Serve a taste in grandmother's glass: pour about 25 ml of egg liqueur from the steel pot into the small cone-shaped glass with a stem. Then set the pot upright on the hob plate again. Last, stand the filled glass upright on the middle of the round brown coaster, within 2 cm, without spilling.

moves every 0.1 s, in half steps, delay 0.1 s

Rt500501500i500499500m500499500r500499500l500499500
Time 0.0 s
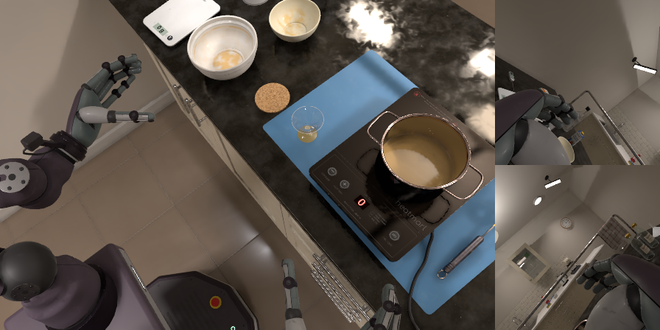C565 R509633265531502595595491469114t515476637i521609641m504609641r487610636l472611618e454632132 L431634351594504533533502406114t515524637i521391641m504391641r487390636l472389618e310603277

R501498503498500499500t500511502i500488500m500488500r500488500l501490503
R501498506496498495500
R506498513492496490500t500517502i500489500m500488500r500488500l500485501
R509496520488494485500t500514500i500488500m500488500r500488500l500488500
R515496528482492479500t500512500i500488500m500488500r500488500l500490499
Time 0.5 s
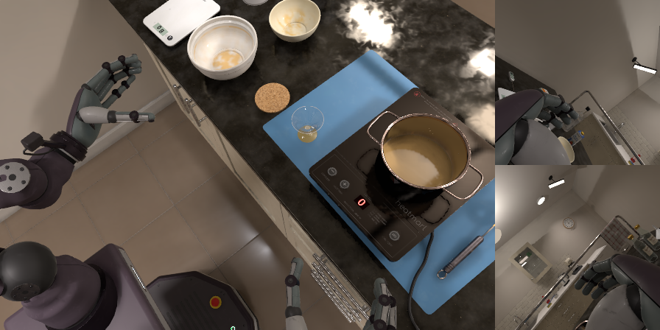C565 R510633266530503595595487471090t515491640i521596641m504596641r487596636l473596621e454631133 L431634351594504533533502406114t515524637i521391641m504391641r487390636l472389618e310603277

R520494536477490476500t500509500i500488500m500488500r500488500l500491500
R525494544472486473500t500504500i500495500m500495500r500495500l500495500e507464530
R528494550470482472500t500504500i500495500m500495500r500495500l500495500e507460537
R532494555468478476500t500504500i500498500m500499500l500498500e504454543
R532496558466476479500t500516500i500491499m500496499
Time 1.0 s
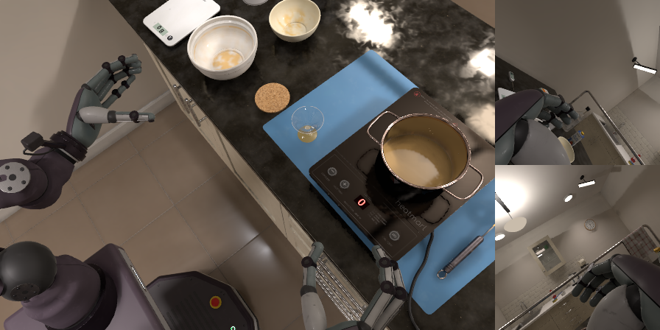C565 R514633274522516596593467484065t515503640i521582641m504582641r488583636l473584621e455625138 L431634351594504533533502406114t515524637i521391641m504391641r487390636l472389618e310603277

R534498559463476484500t500504500i500496499
R533500561462474486500t501513499i500491499m500494499
R533502561461476490500t500491500i500504501m500501501
R533506561459478494500m500502501
R533508561455482496500
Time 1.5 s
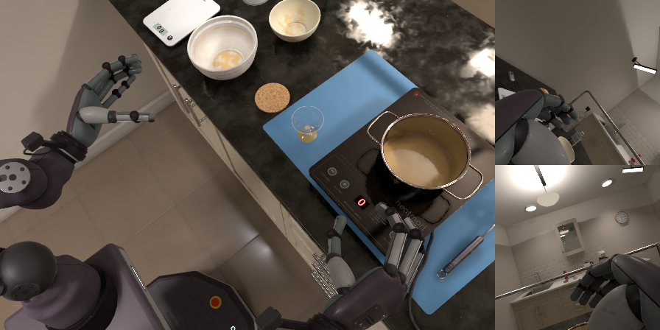C565 R520634286508539592589456511052t516511640i521577640m504579640r488581636l473584621e452610152 L431634351594504533533502406114t515524637i521391641m504391641r487390636l472389618e310603277

R530512561454486495500i500502500
R529516563454488495500
R528522562454492495500e451446667
R529526560453496497500e455464667
R527530559452500494500e457480668
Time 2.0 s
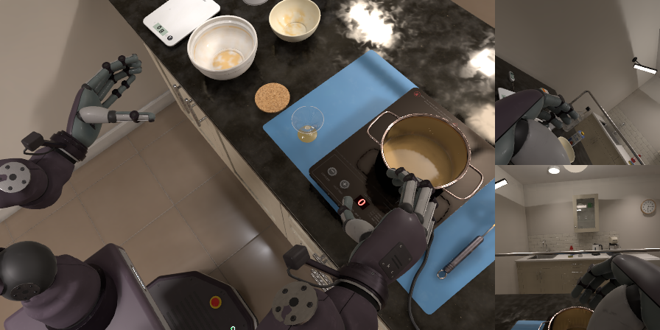C565 R526639298501567575586461534062t515504640i521580641m504581641r488581636l473584621e441592184 L431634351594504533533502406114t515524637i521391641m504391641r487390636l472389618e310603277

R527532559453504492500
R526534561454506490500
R523538561456510487500 L498498499
R523542561456512484500
R522546559459514479500
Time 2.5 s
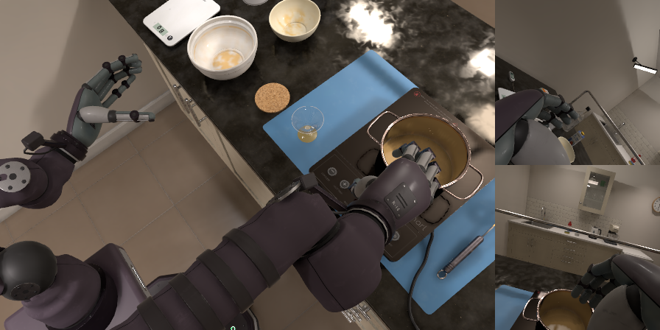C565 R533648309507587548585469543062t515504640i521580641m504581641r488581636l473584621e433591219 L431634351594504533533502406114t515524637i521391641m504391641r487390636l472389618e310603277

R520548559463516477500
R519550557469518474500
R517552553477520469500
R515552547486520465500
R513548543494520464500
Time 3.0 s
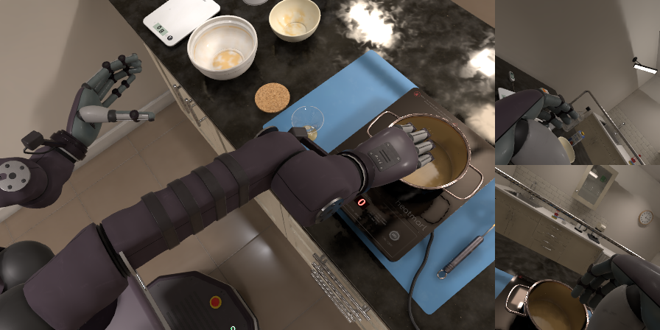C565 R538658320527593524585465540062t515504640i521581641m504581641r488581636l473584621e423604251 L431634351594504533533502406114t515524637i521391641m504391641r487390636l472389618e310603277

R510542537502518463500
R510538530504514467500
R508530521505510473500
R506520513504508482500
R503510507503506488500
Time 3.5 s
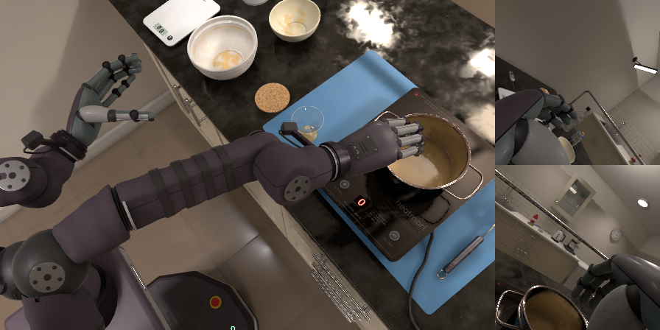C565 R542666327550584520578446531062t515504640i521581641m504581641r488581636l473584621e411625271 L431634352594504533533502406114t515524637i521391641m504391641r487390636l472389618e310603277

hold
hold
hold
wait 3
R500498493
hold
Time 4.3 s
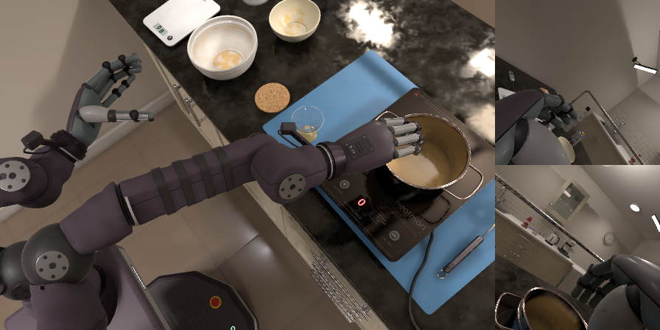C565 R542667328554582520577443529062t515504640i521581641m504581641r488581636l473584621e409631275 L431634351594504533533502406114t515524637i521391641m504391641r487390636l472389618e310603277

hold
hold
R499500497t500502500i500499500m500499500r500499500l500499500
R502508497t500506500i500495500m500495500r500495500l500495500
R507520497
R514542497t500503500i500495500m500495500r500495500l500495500
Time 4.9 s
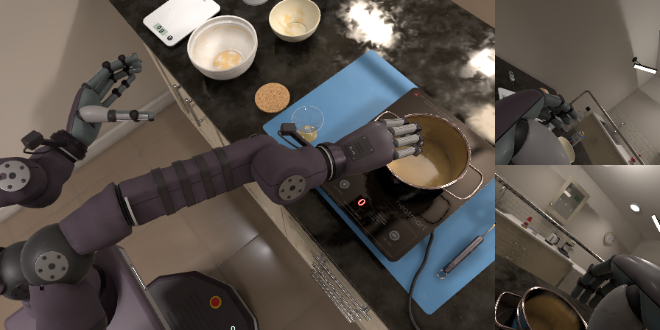C565 R542668328554582520577443529059t515506640i521579641m504579641r488580636l473582621e408631275 L431634351594504533533502406114t515524637i521391641m504391641r487390636l472389618e310603277

R519560500i500495500m500495500r500495500l500495500
R519574500t500501500i500494500m500495500r500495500l500495500
R517578499i500494500m500495500r500495500l500495500
R509576496t500503500i500494500m500495500r500495500l500495500
R505570496t500503500i500494500m500495500r500495500l500495500
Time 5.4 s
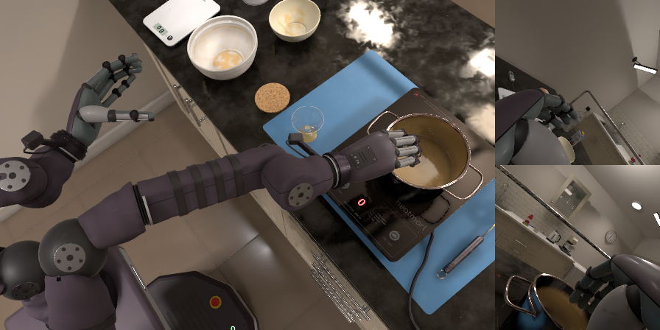C565 R545680328553582520577443529046t515510640i521570641m504571641r488572636l473574621e412637279 L431634351594504533533502406114t515524637i521391641m504391641r487390636l472389618e310603277

R500564496t499504500i500494500m500495500r500495500l500495500
R499554497t500504500i500494500m500495500r500495500l500495500
R499538497t500505500i500494500m500495500r500495500l500495500
R499524497t500505500i500494500m500495500r500495500l500495500
R499512497t500505500i500494500m500495500r500495500l500495500
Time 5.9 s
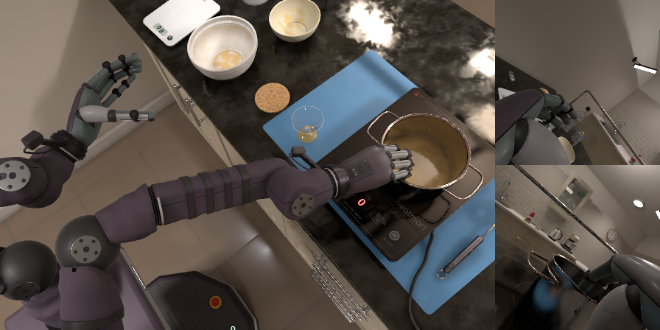C565 R546693328554582520577443529030t515516640i521560641m504562641r488563636l473565621e412644282 L431634351594504533533502406114t515524637i521391641m504391641r487390636l472389618e310603277

Rt500506500i500494500m500495500r500495500l499500500
Rt500506500i500494500m500495500r500495500l500501500
Rt500506500i500494500m500495500r500495500
Rt500506500i500494500m500495500r500495500
Rt500501500i500499500m500495500r500495500
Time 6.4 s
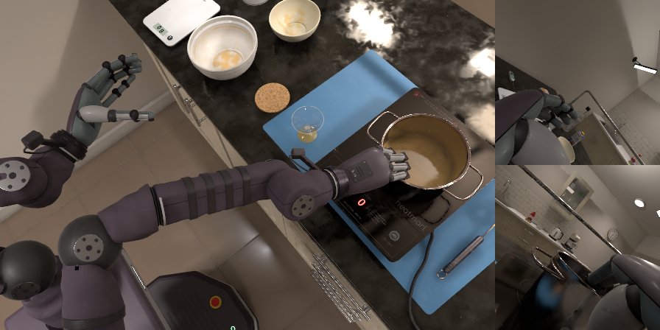C565 R546694329554582520577443529015t515523640i521551641m504555641r488556636l473566621e413644282 L431634352594504533533502406114t515524637i521391641m504391641r487390636l472389618e310603277

Ri500500499m500495500r500495500
Rm500495500r500495500
Rt500504499i500498499m500500499r500493500
Rt501517496i499491497m500498498l500499500
Rt502530490i498485493m500495496l500498499
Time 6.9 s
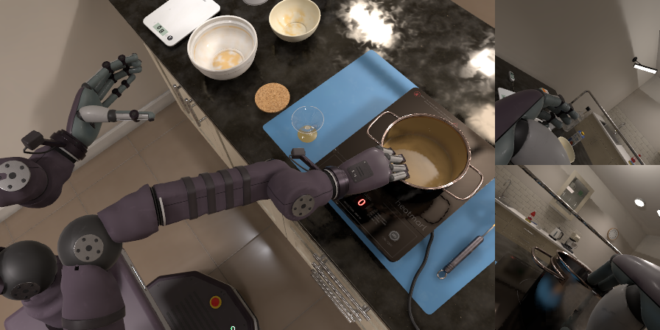C565 R546694328553582520577443529011t516523640i521550640m504548641r488548636l473566621e413644282 L431634351594504533533502406114t515524637i521391641m504391641r487390636l472389618e310603277

Rt503538485i498482491m500492495r501494497l500497499
Rt503536486i498486493m500494497r501493496
hold
Rt500528490i498490496m500498499r501494497
Rt501526491i500489496l500499500
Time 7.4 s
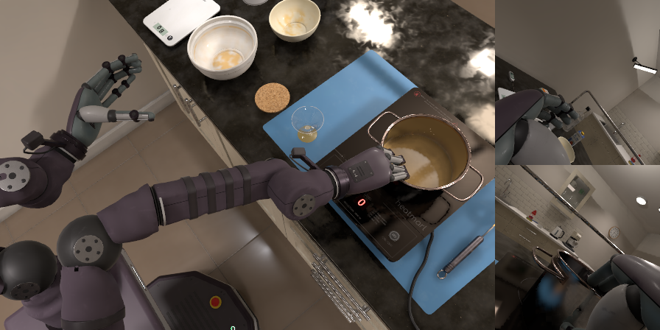C565 R546695328552583520578444530001t516529639i519546638m504544637r487546636l472564620e413643282 L431634351594504533533502406114t515524637i521391641m504391641r487390636l472389618e310603277

R500496496t501531488i500486494m501496498r501494496
R499492497t501533487i498485493r501493496l500499500
R499486497
R498476496500498496500i498486494
R490462496499494494500l501499500
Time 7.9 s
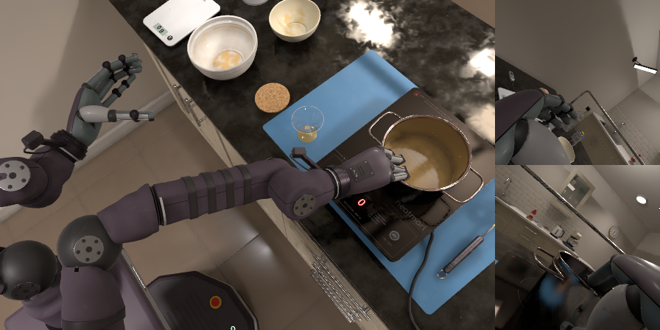C565 R546694328551583520578445529001t517529639i520546639m505544638r487545636l472563620e413643281 L431634352594504533533502406114t515524637i521391641m504391641r487390636l472389618e310603277

R480448497495490497500
R465442499489484498500
R452438498484478499500
R443442500479472499500
R438446501477466500500
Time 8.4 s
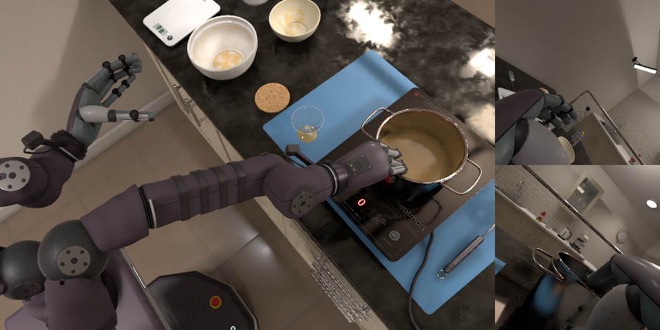C565 R541687328548586518577449538001t517528639i521545639m505544637r487545636l472563620e413631275 L431634351594504533533502406114t515524637i521391641m504391641r487390636l472389618e310603277

R435454502473466502500t500534486i498488494r502493496l500499500
R435458502470466503500
R439460504468466502500
R440462505468466502500
R445464506469468500500
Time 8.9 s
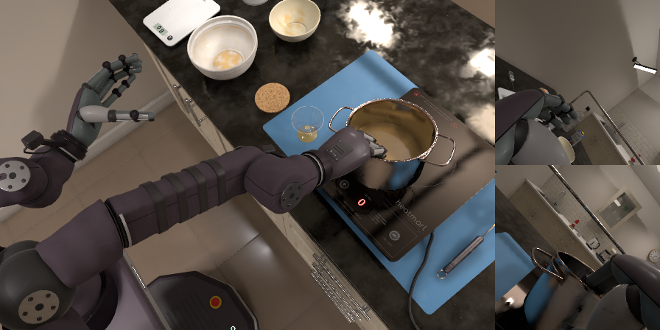C565 R528679329541591510566463565001t517528639i522545639m505544638r488545636l472563620e414612261 L431634351594504533533502406114t515524637i521391641m504391641r487390636l472389618e310603277

R445466508468468499500
R449466511467470496500i498489495m500496497l501498500
R450470512468472494500
R455472512469474493500
R458474511472474492500
